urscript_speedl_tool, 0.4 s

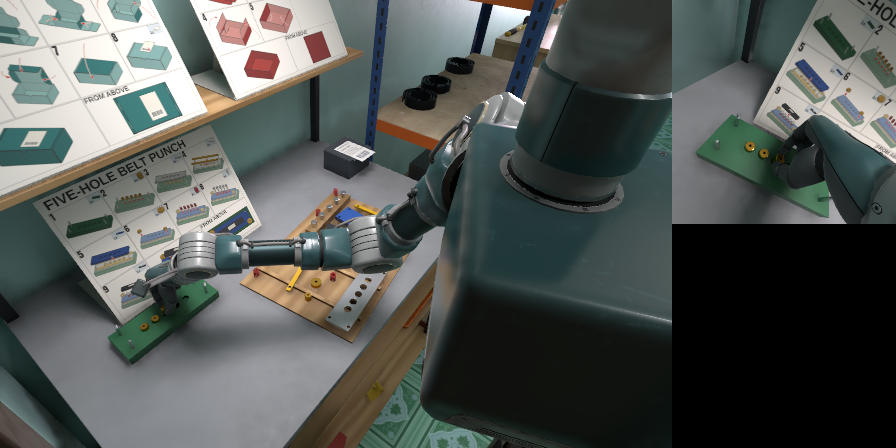R -345 693 515, -13 98 -12, -79 -2 61, 3, tips 17 34 124, 17 59 125, 7 45 63, -10 43 56, -22 42 51. Base. Camera 736, 2 66 75, 100 -3 0

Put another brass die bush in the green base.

speedl(in_tool([0.001, -0.001, 0.006, 0.01, -0.19, 0.00]), a=5)
rq_move(255)
set_thumb([0.000, 0.000, 0.000])
set_index([0.000, 0.000, 0.000])
set_middle([0.000, 0.000, 0.000])
set_ring([0.000, 0.000, 0.000])
set_little([0.000, 0.000, 0.000])
set_base([0.000, 0.000, 0.000])
